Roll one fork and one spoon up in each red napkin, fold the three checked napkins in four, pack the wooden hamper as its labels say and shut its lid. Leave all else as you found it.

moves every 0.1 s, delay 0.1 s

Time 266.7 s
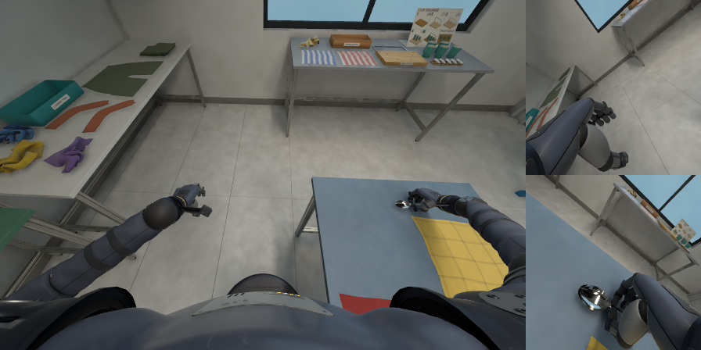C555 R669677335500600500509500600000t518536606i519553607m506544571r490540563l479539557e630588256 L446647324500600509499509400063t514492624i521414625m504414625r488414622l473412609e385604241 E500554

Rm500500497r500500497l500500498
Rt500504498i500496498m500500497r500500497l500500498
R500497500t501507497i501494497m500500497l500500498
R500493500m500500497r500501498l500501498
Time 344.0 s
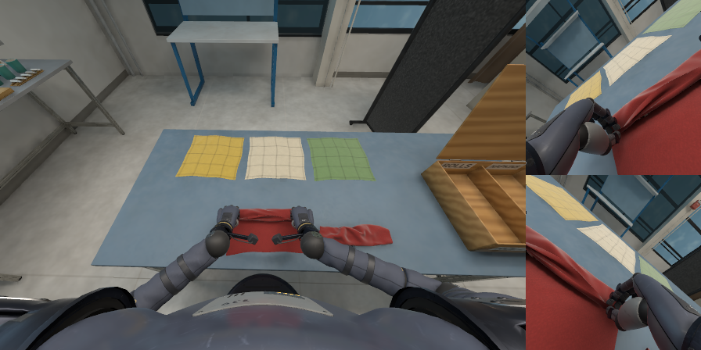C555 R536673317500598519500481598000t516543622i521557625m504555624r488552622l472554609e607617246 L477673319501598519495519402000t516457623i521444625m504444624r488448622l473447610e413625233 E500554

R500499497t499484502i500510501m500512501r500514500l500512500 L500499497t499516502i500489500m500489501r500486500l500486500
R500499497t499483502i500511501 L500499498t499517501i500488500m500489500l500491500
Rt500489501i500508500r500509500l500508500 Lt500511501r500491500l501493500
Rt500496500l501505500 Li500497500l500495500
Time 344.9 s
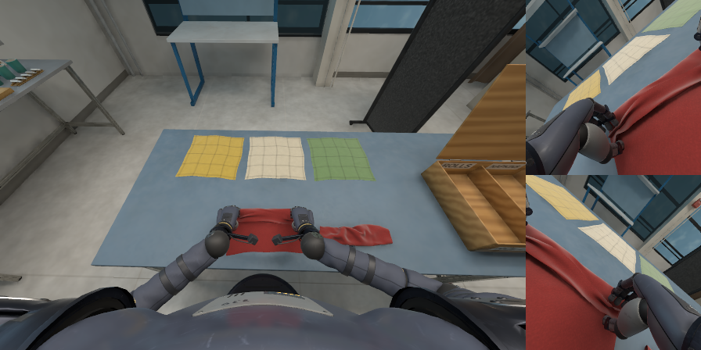C555 R536673316500598518500482598027t515526624i521568625m504568625r488568622l473570609e607617246 L477673318501598517495517402027t515474625i521432625m504432625r488432622l472430610e413625233 E500554

R502496495497500500500t500498500i500502500m500502500r500502500l500503500 L499495495498500500500t500502499i500498500m500498500r500498500l500497500
R502494494496500500500l500502500 L498494495497500500500t500502500r500498500
R502492495496500500500t500496500i500503500m500503500r500503500l500503500 L498493495496501500500t500504500i500496500m500497500r500497500l500496500e494498506
R501491497496500500500t500497500 L498491497495500501500e494498508
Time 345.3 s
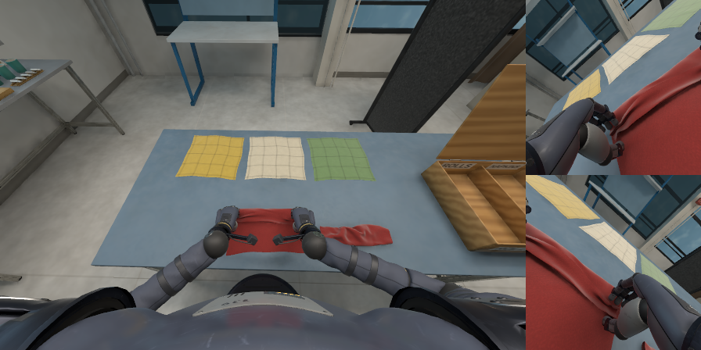C555 R537672315500599515500485599029t515525624i521569625m504569625r488570622l473572609e608616246 L477672316501599515495515401029t515475624i521431625m504431625r488431622l472428610e412624232 E500554

R501490499495500500500t500496500i500504500m500504500r500504500l500504500 L499490499495500501500t500504500i500496500m500496500r500496500l500497500
R501489501495500500500 L500489501495500500500
R500489503495500500500t500496500i500504500m500504500r500504500l500504500 L500488502495500500500t500504500i500496500m500496500r500496500l500496500
R500489504496500500500 L500488504496500500500
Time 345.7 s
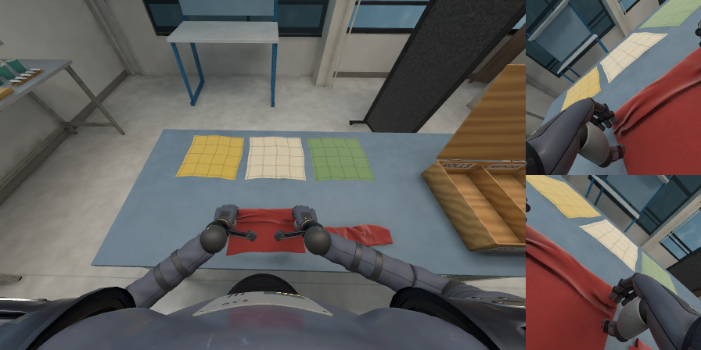C555 R537668313500600508500492600037t515521624i521573625m504573625r488573622l473575609e610615248 L476668315500600509494509401037t515479624i521427625m504427625r488427622l472425610e411624236 E500554

R500489506496500500500t500496500i500503500m500503500r500503500l500503500e500497513 L500489506496500500500t500504500i500497500m500496500r500497500l500496499
R500490506496500500500i500502500m500502500 L500491506496500500500
R500491506497500500500m500502500l500502500 L500492506497500500500r500498500
Rr500501500 L500495503
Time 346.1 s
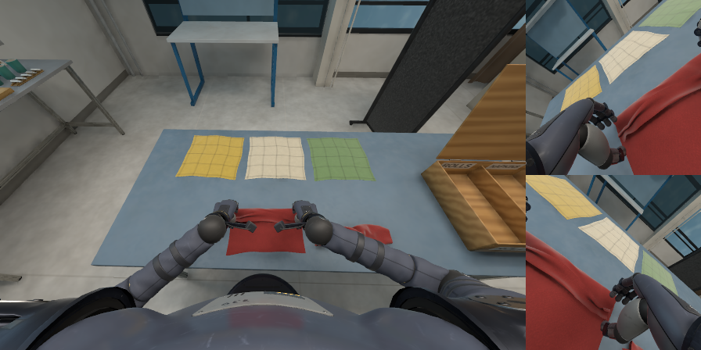C555 R537663315500600502500498600045t515517624i521577625m504577625r488577622l473579610e610614252 L476663317500600502494502400046t515484624i521423625m504422625r487423622l472420609e411624241 E500554

R500498501
hold
L500500500
R500500501t500501500r500498500l500498500 L500500502t500499500r500502500l500502500
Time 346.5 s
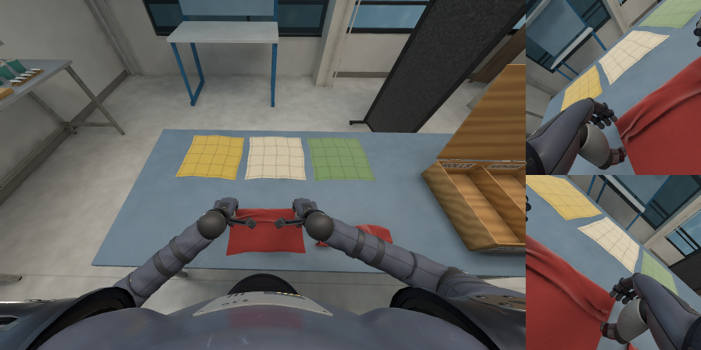C555 R537661316500600500500500600047t515516624i521577625m504578625r488578622l473580610e610613253 L476661318500600500494500400047t515484624i521422625m504422625r487422622l472420609e412624242 E500554

R500501506t501506500i500498500m500498500 L501501507t501495500i500502500m500501500
R500502512t500503500i500497500m500496500r500497500 L502502512t500497500i500503500m500503500r500503500l500504500
R501503516t500503500i500498500m500499500l500498500 L503503516500499500500t500498500i500501500m500501500r500503500
R501504517501501500500t500505500i500497500m500498500r500496500l500496500 L503503519t500495500i500502500m500502500r500504500l500504500
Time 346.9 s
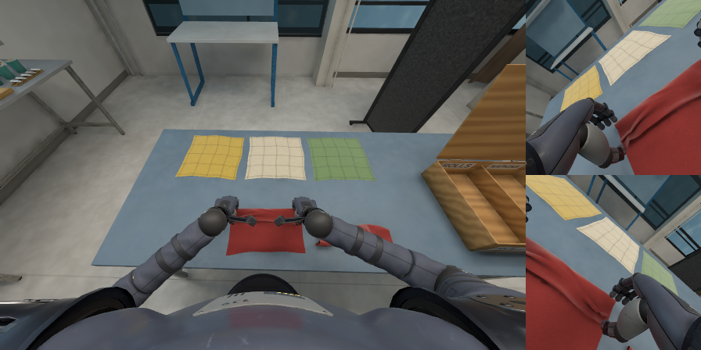C555 R537662319500600500500500600041t515520624i521576625m504576625r488576622l472579610e609614255 L476662320500600500494500400043t515481624i521424625m504423625r487424622l472422609e413625244 E500554

R501506517t500501500i500500501m500499500 L503506518501499500500t500501500i500499500m500500501
R501508516t500504500i500497500m500497500r500497500l500497500 L502507517501499500500t500497500i500502500m500501500r500503500l500502500
R501509514t500501500i500497500m500497500 L502509514501499500500i500503500m500503500
R500510510501501500500t500503500m500499500 L501510511501499500500i500504500m500505499
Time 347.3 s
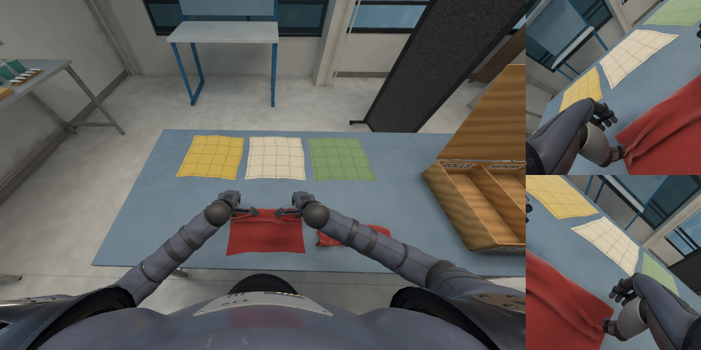C555 R538664326500600501501499600037t515522624i521574626m504574625r488572622l472575610e607614258 L478664328500600501496501400040t515480624i521425625m504424626r488428622l472426609e417626249 E500554

R500511506t500507498i500496499m500498499 L501512506t500498500i500501500m500501500
R500512502t500499500i500499500m500498500 L501512502500499500500t500494499i500502500m500501500
R500513500m500499500 L501513500t500499500i499500500
R500514500t500496501e498501500 L500514500t500496500i500503500m500502500
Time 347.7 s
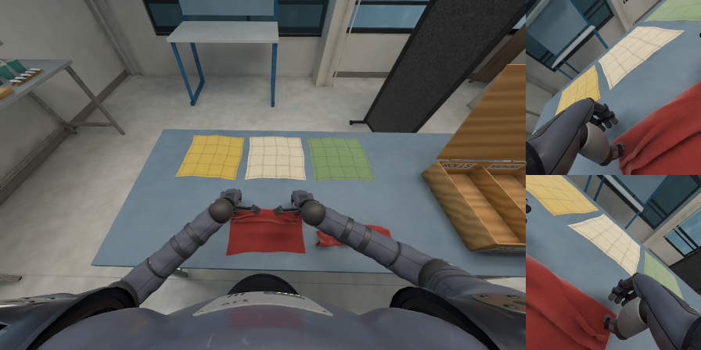C555 R538669329500600502502498600028t515527623i521569625m504571625r488571622l472574610e605615258 L478669331500600501497501400033t515476624i521428625m504427625r488429622l472426609e419626250 E500554

R500513500 L500514500t500503500i500501500
R500511500 L500512500t500503500
R500507499 L500507500
Lt500502501
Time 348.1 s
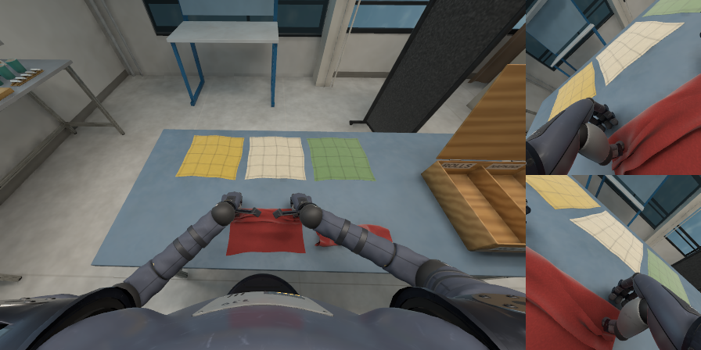C555 R538674329500600502502498600033t515523624i521570625m504571625r488571622l472574610e604616258 L478675331500600501498501400031t515475624i521430625m504429625r488429622l472426609e420627249 E500554

hold
L499503500t500503501
Rr500497500l500497500 Lt500502501i500499500r500503500l501504500
Rt501504500i500497500m500499500r500494500l500493500 L499503499t501497500i500502500m500501500r500505500l501506500
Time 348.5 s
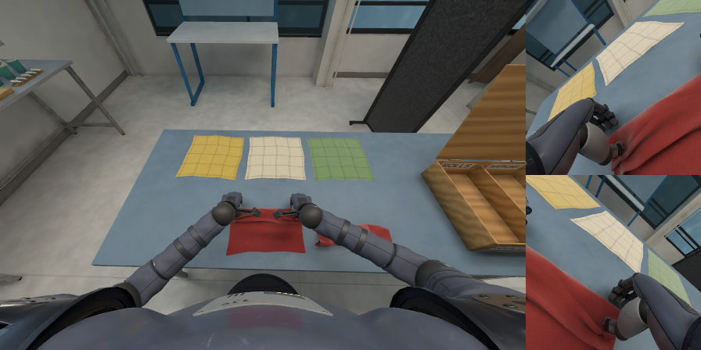C555 R538675330500600502502498600032t515524624i521570625m504571625r488571622l472574610e604616258 L478675332500600502498502400031t515475624i521430625m504429625r488429622l472426609e420627249 E500554

R500503499t500503500i500496500m500497500r500497500l500498500 L499503498t501494499i500503500m500502500
R500503498t501502500i500498500m500499500r500496500l500496500 L499503498501500500500t500501500i500499500m500500501
R500503498t501507499i500497499m500498500r500497500l500497500 L499503499t500497500i500501500m500501500r500502500l500502500
R501503498501500500500t501499500i500499500m499500500 L499503499t500500501i500503500m500503500r500501500l500501500
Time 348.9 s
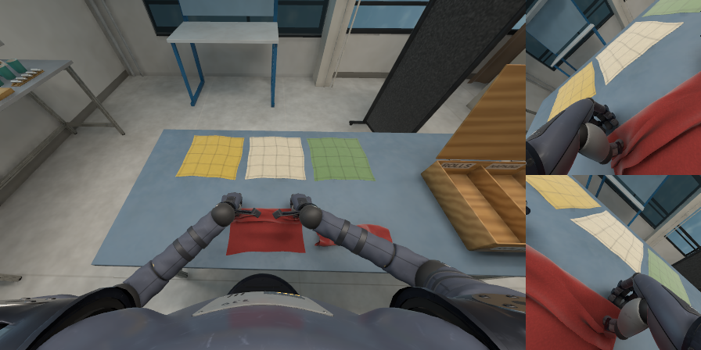C555 R538675329500600502502498600027t514526624i521567625m504569625r488567622l472569610e604616258 L478675331500600501498501400026t515472624i521432625m504430625r488434622l473432609e420627249 E500554

R501503498t501502500i500497500m500499500r500497500l500497500 L499503498t500501500i500501500m500502499r500502500l500502500
R501503498501500500500t501506499i500496499m500498499 L500503498501500501500t500496499i500503499m500503499r500502500l500502500e497499499
R501503498501500499500t501507499i500495499 L500503498t500498501i500504500m500505500r500503500l500503500
R501502498501500499500i500496499m500497500r500499500l500499500 L499502498501500500500t500500501i500503500
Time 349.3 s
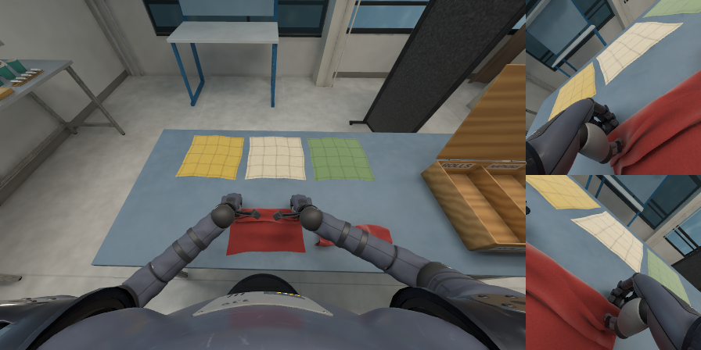C555 R538675328500600503502497600020t515530623i521564625m504568625r488563622l472565610e605616257 L478675330500600503498503400022t515470623i521433625m504433625r488436622l473434609e419627248 E500554

R500502498502500500500t500503499r500499500l500498500 L499502498502500500500t500499501i500503500m500504500r500503500l500503500
Rt500502500i500498500m500497500r500498500 L499503498t500498500i500503500m500504500
R500501498502500500500t500502500i500498500r500498500l501498500 L499503497501500500500m500505500r500503500l500503500
Ri500498500r500498500 L499503498502500500500t500498501i500503501
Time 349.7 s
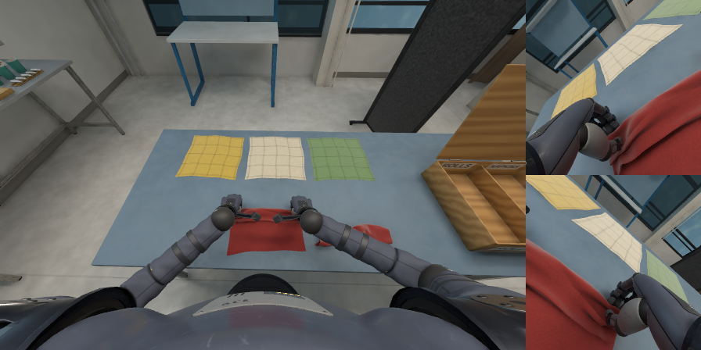C555 R538675327500600505502495600011t515537622i521560624m504565625r488561622l472563610e605617256 L478675330500600505498505400014t515467624i521438625m504438625r488439622l473437609e418627247 E500554

R500501498502500500500t500502500i500498500m500498500r500498500l500498500 L499502498t500499501i500504500m500504500r500503500l500503500
Ri500498500r500498500l500498500 L499503498502500500500t500498501i500505500
R500501498502500500500t500502500i500497500m500498500r500498500l500498500 L499503498502500500500t500499500i500502500m500501500r500506500l500505500
R500501498502500500500t500502500m500498500r500498500l500498500 L499503498502500501500t501494498i500504499m500502499r500506500l500506500
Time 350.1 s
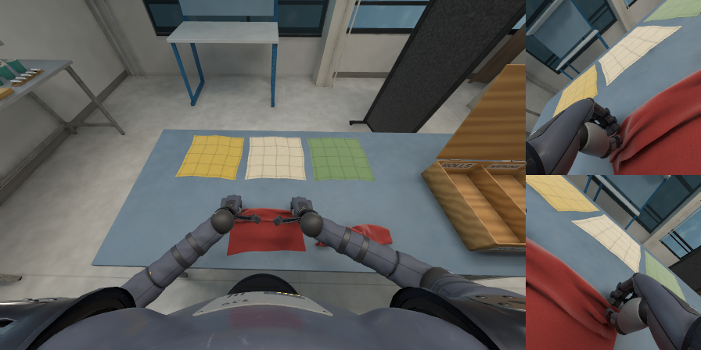C555 R538675327500600508502492600006t516539622i521558624m504562625r488559622l472560610e605617254 L478675329501600508498508400006t515464624i521442625m504444625r488442622l472441609e418627245 E500554

R500501499502500500500m500498500r500498500 L499503498502500501500t501491497i500505498m500503499r500505500
R500501500t500502500i500497499m500498500r500498500l500498500 L500503499502500500500
Rm500498500r500498500l500498500
hold
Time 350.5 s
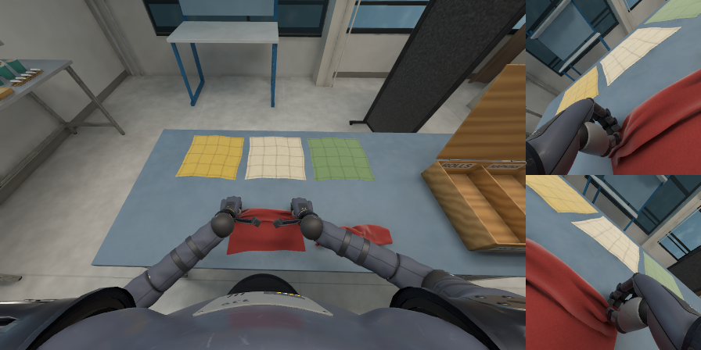C555 R538675326500599510502490599002t516541622i521556625m504560625r488556622l472559610e605617253 L478675328500599510498510401000t516459623i521445625m504445624r488448622l472446609e418627243 E500554

Ri499497499m500498499r500498500l500498500
Rt500502499
Rm500499500
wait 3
R501497500502500500500 L499498499
R501493499503500500500t501504499i500496499m500499499 L499494498502500500500t501493498i499505499m500502500
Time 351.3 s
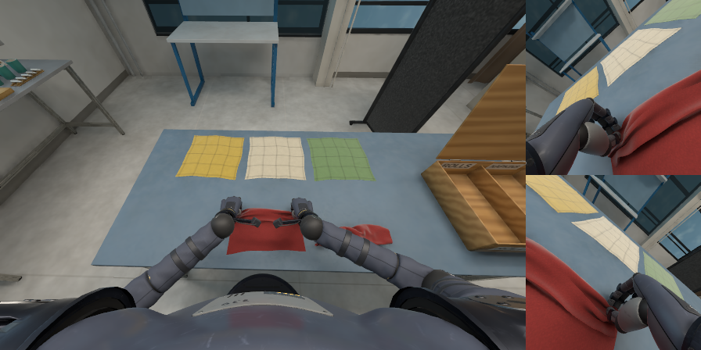C555 R538675326500599510502490599000t515542622i520556624m504558625r488554622l472556610e605617253 L478675328500599511497511401000t516458623i521445625m504446624r488449622l472447609e418627243 E500554

R501490499503500500500t501505499 L499490498504500500500m500502499
R501489498504500500500i500495499 L499489497504500500500t501493497i499506498m500502499r500501500l500501500
R501490497505500500500m500499500 L499490496504500500500t501492497m500502499l500502500
R501491497505501500500t501505498r500499500l500499500 L499491496505500500500r500501500
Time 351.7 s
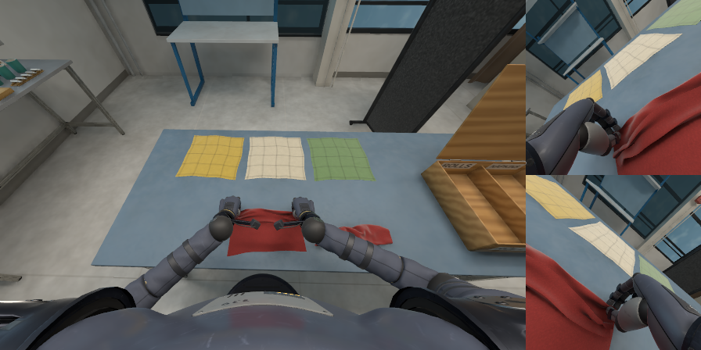C555 R538671325500599516502484599000t515542622i521556625m504557624r488554622l472556610e607616251 L478671327501599516498516401000t515458623i521445625m504447624r488449622l472447609e417626241 E500554

R500492497505500500500t501506498i500494498m500499500 L499492495505500500500
R500493496504500500500m500499500 L499493494505499500500
R500494494504500500500r500499500e504499496 L499494493505500500500
R500495493505500500500m500499500e504499495 L499495493505500500500
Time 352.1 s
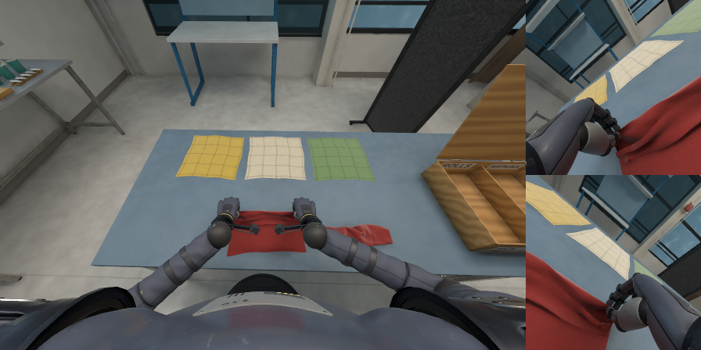C555 R539667324500597523502477597000t515542622i521555625m504556624r488553622l472555610e608616248 L477668325500597523498523403000t515458623i521445625m504448624r488450622l472449609e416626237 E500554

R500497493505500499500t501506498l500499500 L499496493504500500500
R500498493504500500500 L500497493504500500500
R500498493503500500500 L500499494504500500500
R500499494503500500500 L500500495
